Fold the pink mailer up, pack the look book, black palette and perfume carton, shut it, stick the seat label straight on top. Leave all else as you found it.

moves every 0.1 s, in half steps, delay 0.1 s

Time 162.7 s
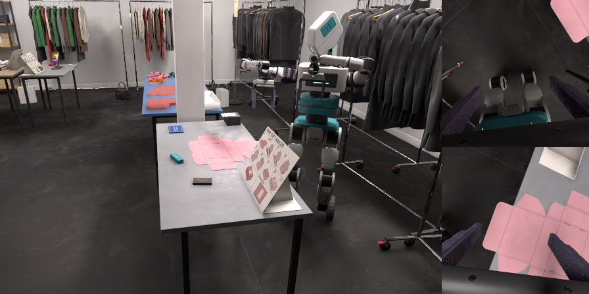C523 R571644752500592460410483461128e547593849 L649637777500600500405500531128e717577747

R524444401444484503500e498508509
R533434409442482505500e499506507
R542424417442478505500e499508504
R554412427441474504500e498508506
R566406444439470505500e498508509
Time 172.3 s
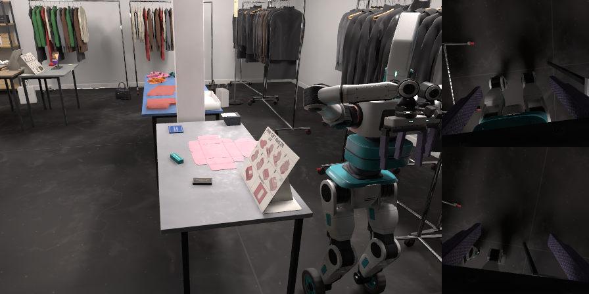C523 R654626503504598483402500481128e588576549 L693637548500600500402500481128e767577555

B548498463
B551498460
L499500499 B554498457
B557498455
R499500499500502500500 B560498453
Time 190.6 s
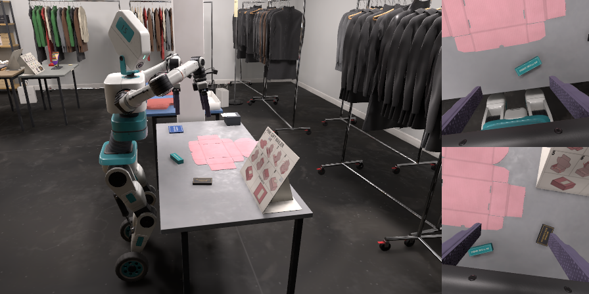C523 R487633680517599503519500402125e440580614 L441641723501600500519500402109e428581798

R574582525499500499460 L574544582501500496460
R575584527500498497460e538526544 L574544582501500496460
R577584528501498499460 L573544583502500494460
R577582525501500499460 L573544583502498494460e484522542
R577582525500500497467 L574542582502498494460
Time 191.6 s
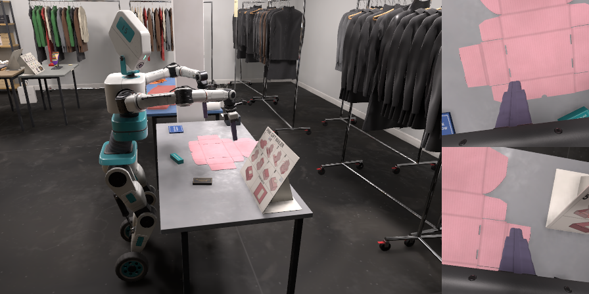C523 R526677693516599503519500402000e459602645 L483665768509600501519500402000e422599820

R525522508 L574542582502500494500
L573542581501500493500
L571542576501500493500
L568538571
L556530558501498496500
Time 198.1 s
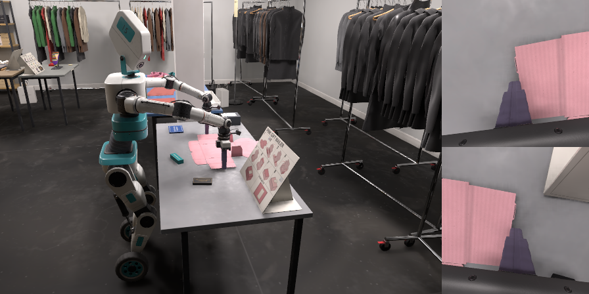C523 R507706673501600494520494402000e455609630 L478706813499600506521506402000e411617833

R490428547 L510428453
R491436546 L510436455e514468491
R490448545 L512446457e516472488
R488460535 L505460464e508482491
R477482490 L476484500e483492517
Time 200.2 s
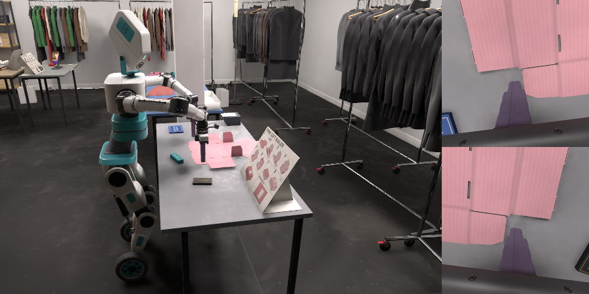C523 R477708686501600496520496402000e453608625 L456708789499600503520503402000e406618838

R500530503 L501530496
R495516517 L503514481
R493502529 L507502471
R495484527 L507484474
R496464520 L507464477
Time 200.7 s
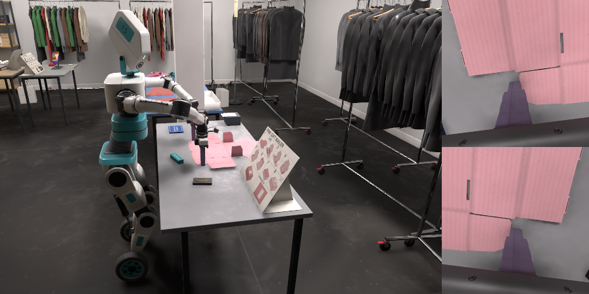C523 R476712688501600494520494402000e455610629 L456712787499600505520505402000e408620835

R493444532 L508444467
R491442537 L506442463
R498470511510498504500e492484482 L501472487490502499500
R504508477513500503500e484500461 L494508522489500498500
R505534467e485518463 L492534533491500498500
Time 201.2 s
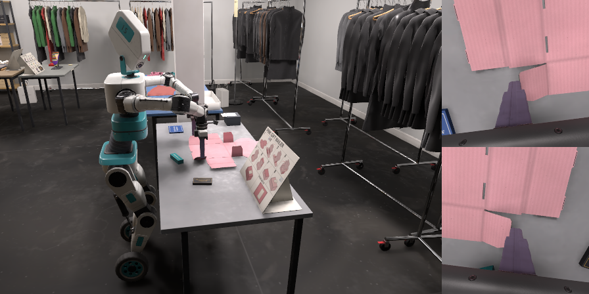C523 R476702690500600497520497402000e453605625 L457702785499600502520502402000e406616837

R502544480e495526485 L494544522
R501540501e505518510 L500540500
R498524517 L505524483e516506488
R496492523503500500500 L506494476499500499500
R495466527506500500500 L507466474497500497500
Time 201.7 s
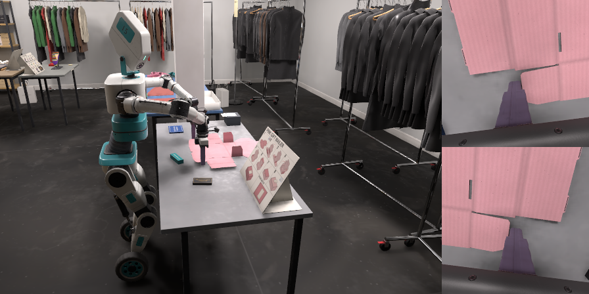C523 R476710689500600499520499402000e454608626 L456711787500600500520500402000e406618837

R491456540510500501500 L509454460491500498500
R488456553513500503500 L512454447486500498500
R486470567517498505500 L514470433481500497500
R482490580520498504500 L517492421478500494500
R483510576520500504500 L517508424480500496500
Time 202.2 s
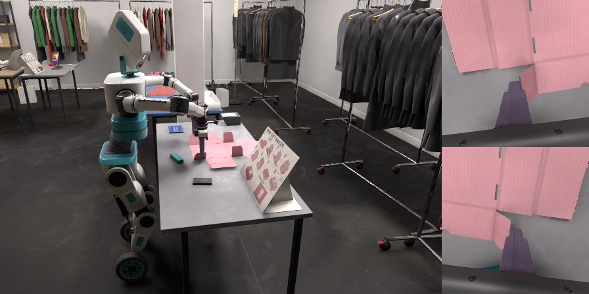C523 R474700701497600509521510403000e455607628 L459701775502599490520490403000e409617835

R483522570520502504500 L514520427483500495500
R488536556516502503500 L512536444486500495500
R494546537511500502500 L508546464489500498500
R497540519508500499500 L503540484493500499500
R500522503 L503524497496498499500
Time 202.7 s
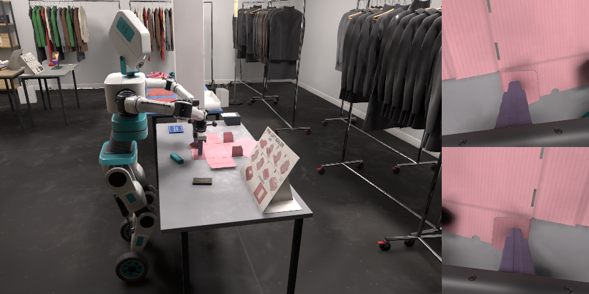C523 R471709716495597523520524405000e456615633 L462709759505597476520476405000e412624831

R502482494499504501500 L513490509497494500500
R501446496492512503500 L529460515496486502500
R487430526488536505500 L554450505488464505500
R466436553485560508500e517450566 L575458491482442508500e516488488
R451458561485572511500 L576476487480432514500
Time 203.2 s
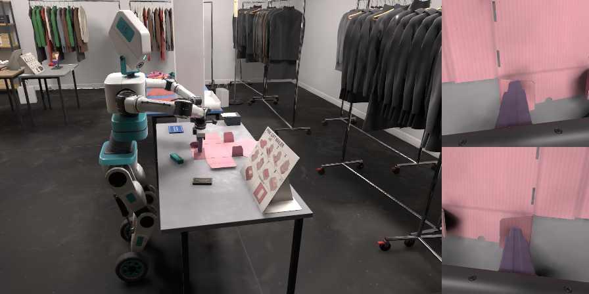C523 R469699719496598519499519402000e458607639 L471702761508595470539470413000e413622831

R444480552486578509540 L566490489481430518500
R439494548488580511540 L558502492483432522500
R438502546489580509540 L552510495482432527500
R439508548489580509540e500496578 L547516499483434528500
R439514550488578508540e495496587 L545516500485436529500
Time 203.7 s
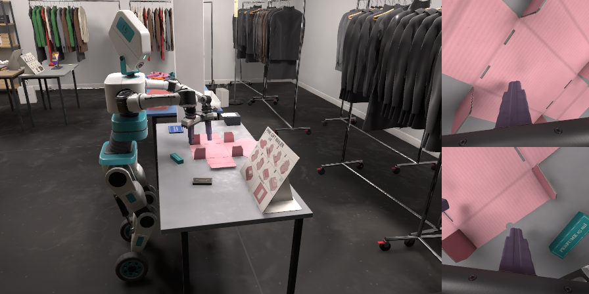C523 R453695734497600509432505427008e460603659 L488702758510591461589474462000e419626823

R441522555488576505540 L541516502485438529500
R447530554490570502520 L538516502486442528500
R464542538493548502500 L531514501489452522500
R483546519497526503500 L521510500494464516500
R493532507 L513506501496480507500
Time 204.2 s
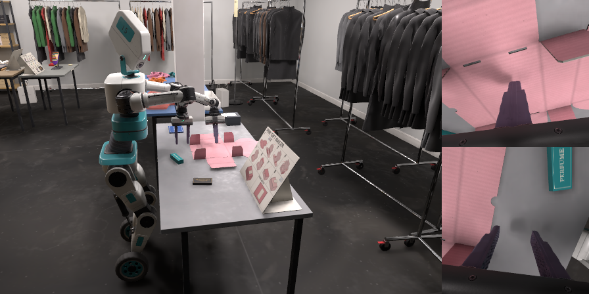C523 R440704746496600500403496477060e457608679 L497706758509588454599498515000e424629816

R500510503501502499500 L504502501499494501500
hold
hold
R507514504500502500500 L507514501500502500500
R512528508 L513526501500504500500
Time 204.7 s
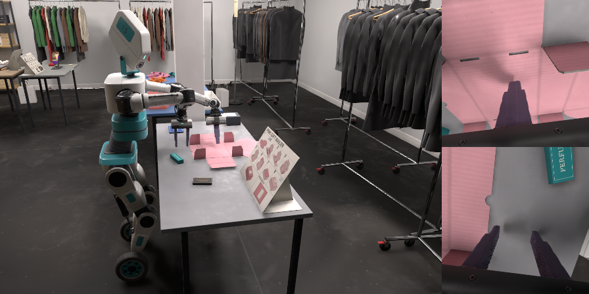C523 R440706747496600501402497480060e457609680 L499706759510588454598500520000e424630814

R510532506 L508530499
R509526502 L503522500
R519514503 L501514501
R529502507
R532486507
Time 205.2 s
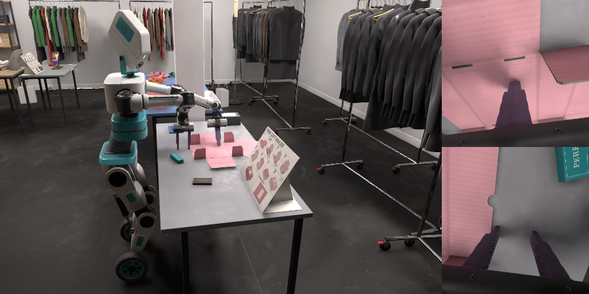C523 R443712748497600501402497481059e457613681 L500710758509588453598500519000e425632811

R523464504 L499514501
R526444504501502499500
R534438506
R546444509
R554452511
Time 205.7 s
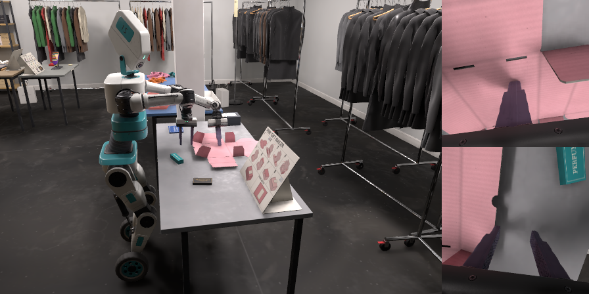C523 R448701749495600500402495481058e457607679 L501710759510588453598499519000e425632811

R552450511
R547456510503500497518
R540500506505500497500
R537544503508500494500
R523542501
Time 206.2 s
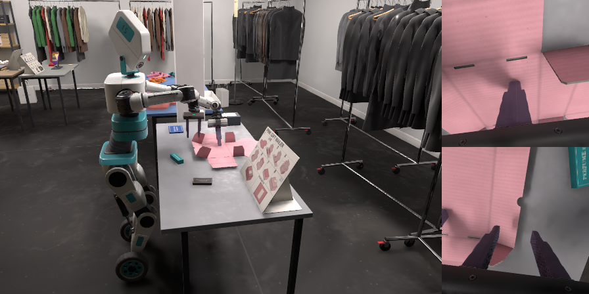C523 R460695751497600503402498481060e458607677 L501710759510588453598499519000e425632811

R507514501503500497500
R501500501
hold
hold
hold
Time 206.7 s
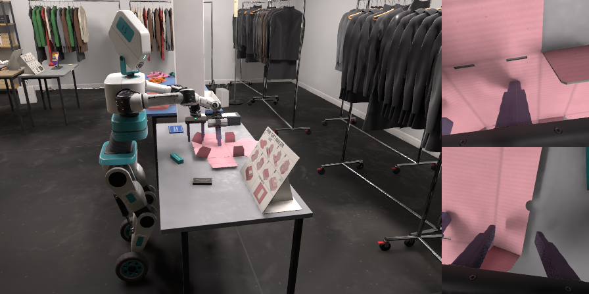C523 R462698751499600505402500481076e458608677 L501710759510588453598499519000e425632811

R507540501
R517574502
R523554504
R527508505500500500494
R526478504503500500500
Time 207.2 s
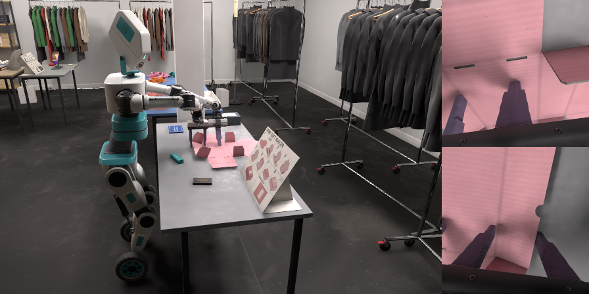C523 R466708752498600504402499481077e457614679 L501710759510588453598499519000e425632811

R530466505506500500473
R537464506507500498500
R543466506510500498460
R540474506511502499500
R536482505513502501486
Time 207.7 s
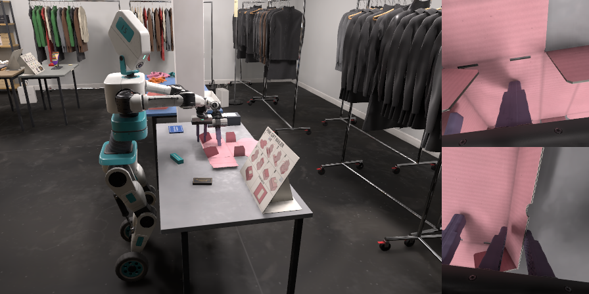C523 R473699753497599511402499481031e458612676 L501710759510588453598499519000e425632812

R529484504514500502500
R521494503516500500500
R499522499520500502500
R481550494524500503500e506532442 L494510500
R488562495527500505500e502544443 L500488500
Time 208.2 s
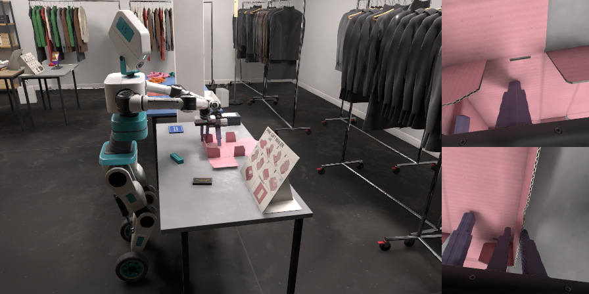C523 R474702753494596528402500481019e460616665 L501710759510588453598499519000e425632811

R503556500526500504481 L507458501501500501500
R504536498516500503500 L503426503505498497500
R494524498 L492416512512496495540
R490514499 L510422531523496489540
R487510497 L537436549533498487540
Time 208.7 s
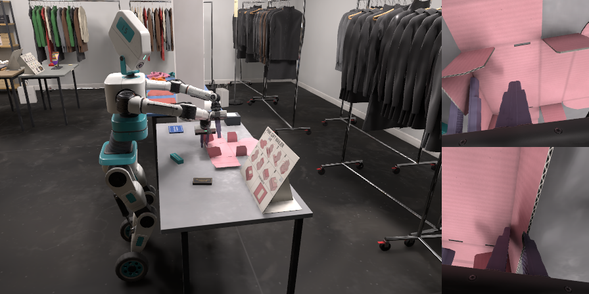C523 R475709754493591540402501481003e459623659 L502693762515592463597492521000e424621818

R475508492 L550466561536498492540
R465508491500498503500 L555496568531496498540
R471512493 L546510560523498501540
R484516497 L532512545517498502540
R491516498499500504500 L518508524510498501521
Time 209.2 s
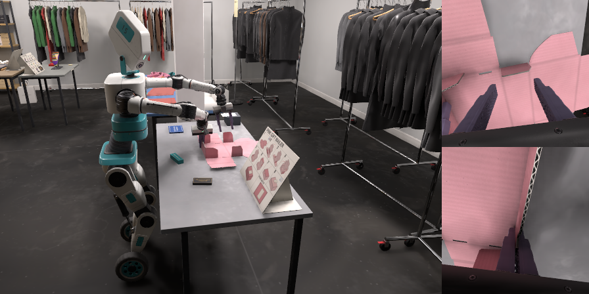C523 R471709753494591540402502480003e460622657 L514690778518598488597484520090e431615807

L506504508
hold
L501502501500500500500
hold
hold
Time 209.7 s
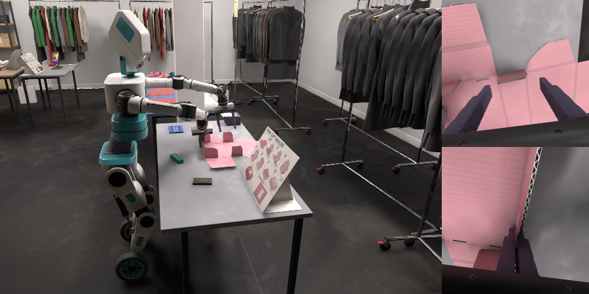C523 R471709753494591540402502480003e460622657 L515690779518598489597484520092e431615806

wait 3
L501504501
hold
hold
L501500499
hold
L501516501
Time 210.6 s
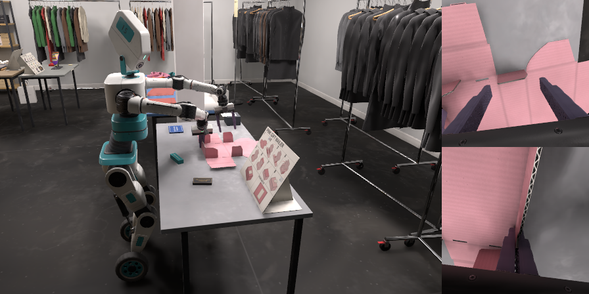C523 R471709753494591540402502480003e460622657 L515690779518598489597484520092e431615806

L501544501
L500562500
L499562499
L493544499
L483520498
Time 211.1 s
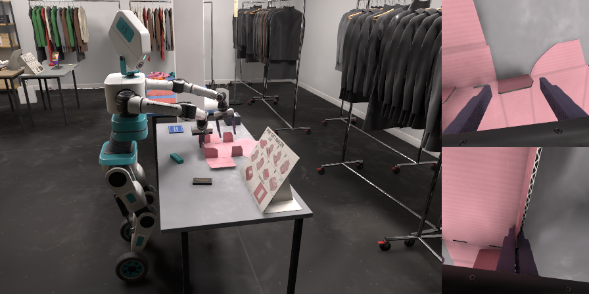C523 R471709753494591540402502480003e460622657 L515703778518598489597485520092e431622804

L476498497500500503500
L476484494499500504500
L474478493498500509500
L471476493497500513500
L467476492497500513500
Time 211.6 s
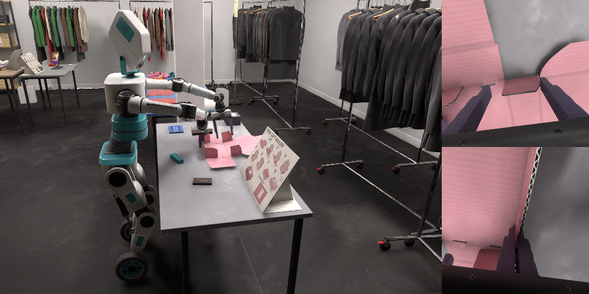C523 R470709753493591540402501479003e460622657 L509699778516598489597487520093e429619809

L460480491498502514500e495480512
L457484491497502516500e498482509
L457488488497500516500
L454494489498500514500
L455502490498500511500
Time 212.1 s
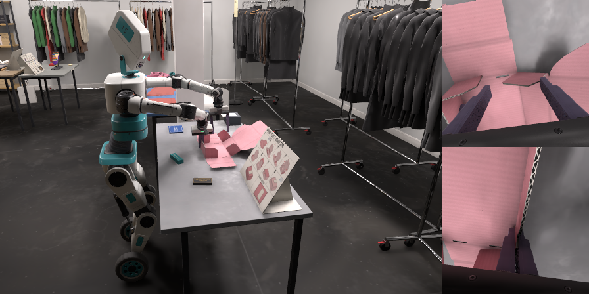C523 R470709753492591540402501479003e460622657 L501692775508599487598495521093e427614814

L456508493
L454512491
L454518491
L458522493
L464526495
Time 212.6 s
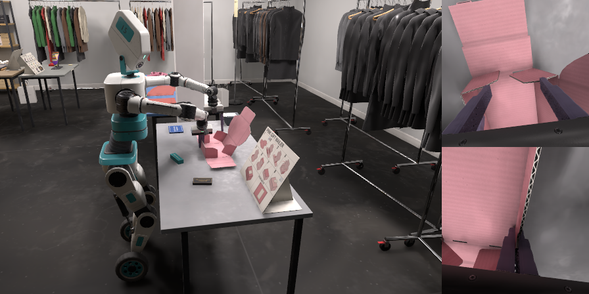C523 R470709753493591540402501479003e460622657 L491691773507599487598496521092e423612821

L473526497
R499516499499502504527 L480528498
R503514500 L489530501
R503512500 L493530502
R506504502
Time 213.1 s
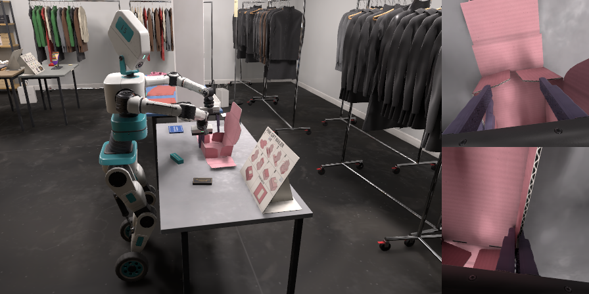C523 R470710752492591539402500479023e459623657 L487692772507599487598496521091e421613823

R503496503 L495528503499502510495
R501492501
R501476501499500499500 L497528503499500507487
R503452503496500499500
R507428493491496498500 L499522504500500506493
